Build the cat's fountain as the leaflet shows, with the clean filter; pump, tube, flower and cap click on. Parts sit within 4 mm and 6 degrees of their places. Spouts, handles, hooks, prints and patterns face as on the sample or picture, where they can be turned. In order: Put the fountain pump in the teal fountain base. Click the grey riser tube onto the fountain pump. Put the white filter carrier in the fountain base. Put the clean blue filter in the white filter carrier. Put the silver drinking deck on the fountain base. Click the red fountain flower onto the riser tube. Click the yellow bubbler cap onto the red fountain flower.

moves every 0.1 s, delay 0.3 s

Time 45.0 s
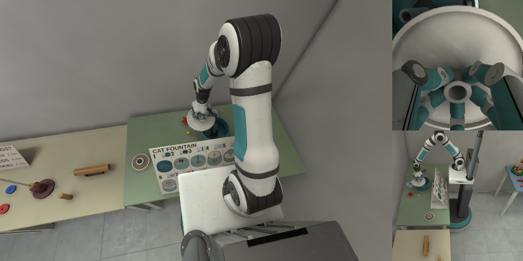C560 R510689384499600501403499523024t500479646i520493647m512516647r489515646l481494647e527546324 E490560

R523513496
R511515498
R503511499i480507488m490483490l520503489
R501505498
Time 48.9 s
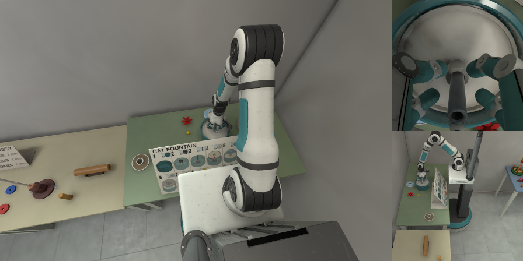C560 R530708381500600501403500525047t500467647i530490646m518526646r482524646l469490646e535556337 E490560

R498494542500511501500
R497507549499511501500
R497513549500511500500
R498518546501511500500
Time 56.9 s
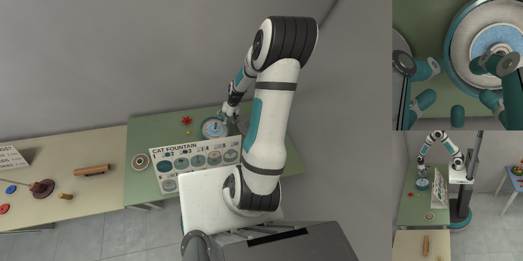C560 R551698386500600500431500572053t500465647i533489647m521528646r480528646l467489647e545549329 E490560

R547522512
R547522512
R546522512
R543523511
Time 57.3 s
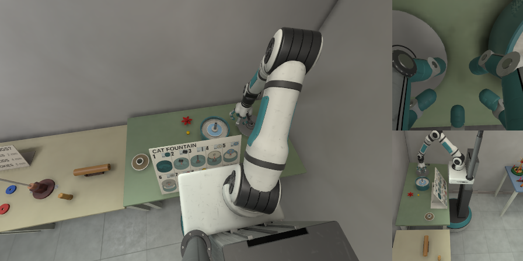C560 R571708392499600500431500572053t500465647i533489647m520528646r480528646l467489647e557558337 E490560

R539523510
R528519507
R515514503
R505507500
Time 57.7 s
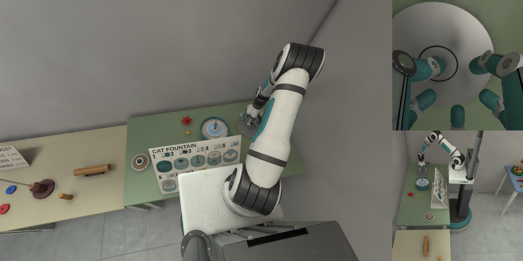C560 R591718398499600500431500572053t500465647i533489647m520528646r480528646l467489647e568570343 E490560

hold
R499499499
hold
hold
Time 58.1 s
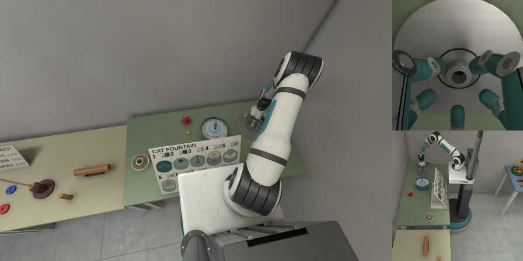C560 R597724399500600500431500572053t500465647i533489647m520528646r480528646l467489647e573578345 E490560

hold
R499499499
R498499499
hold
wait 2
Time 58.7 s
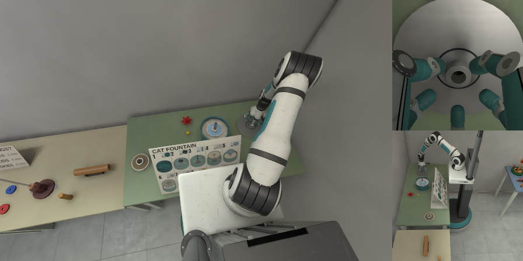C560 R597724399500600500431500572053t500465647i533489647m520528646r480528646l467489647e573578345 E490560

R500507499t500504500i496501500m498498500r502498500l504501500
R499514499t500506500i495502500m497496500r503496500l505502500
R499518499i495502500l505502500
R500516500t500506500i495502500m497496500r503496500l505502500
R500509499t500506500i495502500m497496500r503496500l505502500
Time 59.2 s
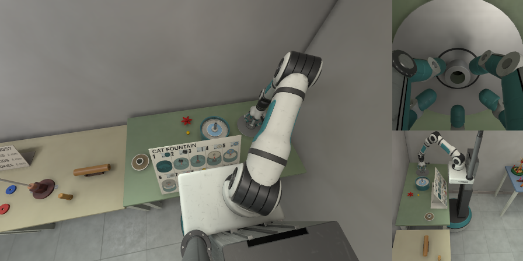C560 R597725399500600500431500572052t500466647i532489647m520528646r480528646l468490647e573579345 E490560

R500502499t500506500i495502500m497496500r503496500l505501500
Rt500506500i495502500m497496500r503496500l505501500
Rt500501500i495502500m497496500r503496500l505502500
Ri494502499m497496500r503496500l501500499
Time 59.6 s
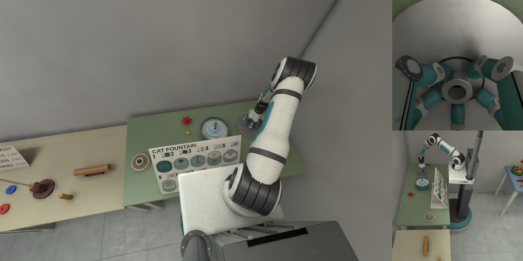C560 R596732399500600500431500572039t500474647i526492647m517523647r483523647l474492647e574584347 E490560

Rt500504498i496501498m498497498r502497498l504501498
Rt500510496i489503494m494492495r506492495l511504494
Rt500515493i483506490m490487491r510486491l519506490
R499497499t500516492i481506489m489484490r512484489l521507489
R499490499l520506489
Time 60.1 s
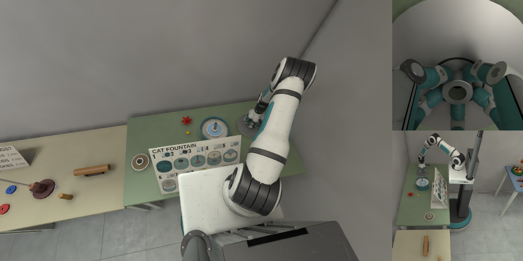C560 R596732399500600500431500572031t500477647i522493647m514519647r486519647l477492647e574584347 E490560

R500480500t500514493l519506490
R499466499m489484490r510483490
R496453497
R491447497
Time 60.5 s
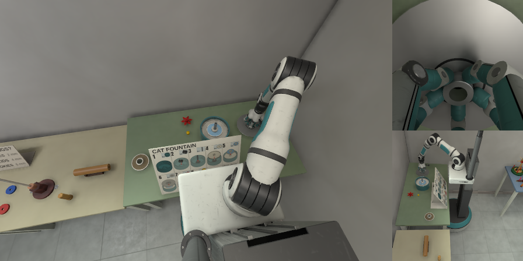C560 R596731399500600500431500572028t500479646i521493646m513519646r487519646l479493646e574583347 E490560

R486448495
R478452493
R470457491
R461466489
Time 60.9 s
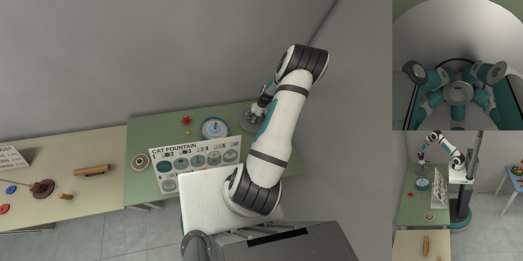C560 R594712399500600501430500572028t500479646i521493646m513519646r487519646l479493646e570569341 E490560

R455475487
R451485486
R450492485
R449496485
